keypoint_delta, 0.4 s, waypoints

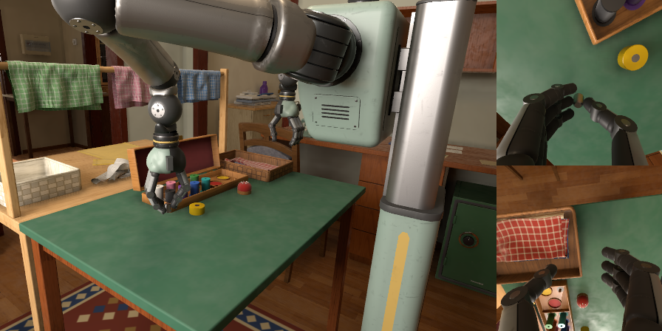R 148 237 1235, 0 100 -1, 81 -1 -59, 69, tips 0 -44 145, 23 43 146, 0 43 147, -23 43 146. L -187 321 766, 0 100 1, 92 0 38, 14, tips 0 15 144, 23 -13 146, 0 -17 147, -23 -14 146. Base. Camera 389, 1 27 96, 100 -4 0

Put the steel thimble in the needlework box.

R500501501497499503504499498t500500500i500500500m500500500r500500500 L575482640487500494513500505t500497499i500500500m500504499r500499500 B500500500
